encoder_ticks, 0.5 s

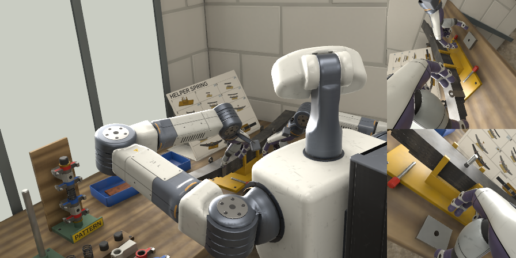R joints 46 65 -44 104 66 -63 15, 572 -339 862, 0 0 -100, 96 29 0, 67, tips 15 6 124, 23 88 125, 6 87 125, -10 40 66, -21 39 59. L joints 104 18 -94 111 66 -59 22, 497 -86 986, 41 12 -91, -30 95 0, 66, tips 15 -6 124, 23 -88 125, 6 -87 125, -10 -40 66, -22 -39 60. Torso joints 609. Base. Camera -501 608 1598, 80 -46 -38, -52 -85 -9
2575,2789,1551,3229,2796,1334,2214,67,15,6,124,23,88,125,6,87,125,-10,40,66,-21,39,59,3232,2257,980,3311,2794,1374,2303,66,15,-6,124,23,-88,125,6,-87,125,-10,-40,66,-22,-39,60,609,0,0,2048

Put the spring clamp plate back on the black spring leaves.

2538,2783,1540,3216,2771,1378,2214,62,15,8,124,23,85,126,6,86,125,-10,40,67,-21,39,59,3232,2257,980,3311,2794,1374,2303,66,15,-6,124,23,-88,125,6,-87,125,-10,-40,65,-21,-39,60,609,0,0,2048
